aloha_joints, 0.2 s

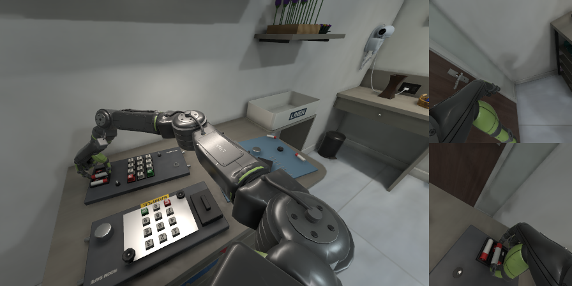R joints 93 25 -99 46 123 -58 -45, 661 -151 48, -1 1 -100, 54 84 0, 31, tips 14 14 124, 15 75 125, 6 46 62, -10 43 56, -22 42 51. L joints 17 87 22 110 88 -92 19, 386 445 226, 0 0 -100, -100 0 0, 96, tips 15 12 123, 21 -106 124, 4 -106 125, -13 -107 122, -28 -104 102. Torso joints 289. Base. Head -54 35. Camera 73 -70 475, 48 -66 -58, -81 -58 0
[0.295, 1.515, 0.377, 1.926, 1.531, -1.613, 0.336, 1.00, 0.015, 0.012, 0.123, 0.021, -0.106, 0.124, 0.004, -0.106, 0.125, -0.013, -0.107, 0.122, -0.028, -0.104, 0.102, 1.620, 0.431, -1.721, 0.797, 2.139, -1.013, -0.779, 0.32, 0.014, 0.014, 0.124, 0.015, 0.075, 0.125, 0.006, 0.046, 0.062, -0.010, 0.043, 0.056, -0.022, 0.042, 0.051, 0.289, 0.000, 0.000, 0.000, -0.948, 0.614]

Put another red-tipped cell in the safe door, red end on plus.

[0.295, 1.515, 0.377, 1.926, 1.531, -1.613, 0.336, 1.00, 0.015, 0.012, 0.123, 0.021, -0.106, 0.124, 0.004, -0.106, 0.125, -0.013, -0.107, 0.122, -0.028, -0.104, 0.102, 1.610, 0.429, -1.719, 0.796, 2.136, -1.006, -0.783, 0.16, 0.015, 0.026, 0.123, 0.016, 0.064, 0.123, 0.006, 0.045, 0.063, -0.010, 0.044, 0.056, -0.021, 0.041, 0.051, 0.289, 0.000, 0.000, 0.000, -0.947, 0.614]
